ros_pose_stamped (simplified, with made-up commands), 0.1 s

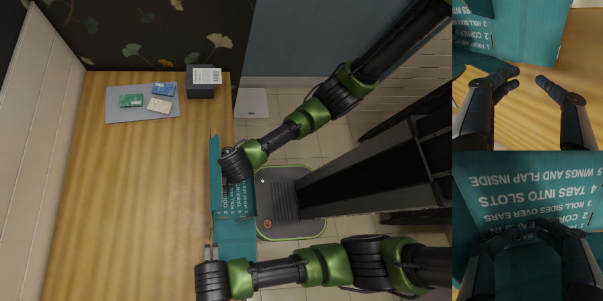R 445 -33 883, 5 21 -98, -1 98 21, 25, tips 0 -21 145, 12 21 147, -12 21 146. L 503 224 913, -1 -40 -92, 2 92 -40, 25, tips 0 22 145, 12 -21 146, -12 -21 146. Base. Camera 505 143 1675, -8 -33 -94, -100 6 7
right_pose: {position: {x: 0.4450, y: -0.0332, z: 0.8833}, orientation: {x: -0.001, y: 0.994, z: 0.104, w: 0.024}}
right_gripper: {position: 0.0247}
right_thumb: {thumb_x: 0.0000, thumb_y: -0.0209, thumb_z: 0.1447}
right_index: {index_x: 0.0115, index_y: 0.0206, index_z: 0.1465}
right_middle: {middle_x: -0.0115, middle_y: 0.0211, middle_z: 0.1461}
left_pose: {position: {x: 0.5026, y: 0.2241, z: 0.9131}, orientation: {x: -0.008, y: -0.979, z: 0.206, w: 0.003}}
left_gripper: {position: 0.0254}
left_thumb: {thumb_x: 0.0000, thumb_y: 0.0216, thumb_z: 0.1452}
left_index: {index_x: 0.0115, index_y: -0.0209, index_z: 0.1464}
left_middle: {middle_x: -0.0115, middle_y: -0.0207, middle_z: 0.1464}
base: {forward: 0.0000, left: 0.0000, turn_left: 0.000}

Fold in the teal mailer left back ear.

right_pose: {position: {x: 0.4442, y: -0.0335, z: 0.8653}, orientation: {x: -0.003, y: 0.993, z: 0.116, w: 0.024}}
right_gripper: {position: 0.0472}
right_thumb: {thumb_x: 0.0000, thumb_y: -0.0430, thumb_z: 0.1497}
right_index: {index_x: 0.0115, index_y: 0.0209, index_z: 0.1466}
right_middle: {middle_x: -0.0115, middle_y: 0.0217, middle_z: 0.1459}
left_pose: {position: {x: 0.5444, y: 0.2081, z: 0.9000}, orientation: {x: -0.009, y: -0.978, z: 0.209, w: 0.000}}
left_gripper: {position: 0.0257}
left_thumb: {thumb_x: 0.0000, thumb_y: 0.0226, thumb_z: 0.1460}
left_index: {index_x: 0.0115, index_y: -0.0207, index_z: 0.1463}
left_middle: {middle_x: -0.0115, middle_y: -0.0206, middle_z: 0.1469}
base: {forward: 0.0001, left: 0.0000, turn_left: 0.000}
